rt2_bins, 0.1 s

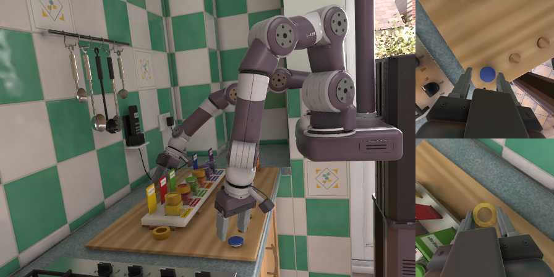R 688 5 69, 39 45 -81, 76 -64 1, 51. L 316 333 62, 24 -20 -95, -65 -76 0, 57. Base. Camera 122 1064 443, 30 -94 -18, -95 -29 -10

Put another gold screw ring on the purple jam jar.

0 118 119 143 126 129 135 145 128 128 128 128 128 128 101 128 128 128
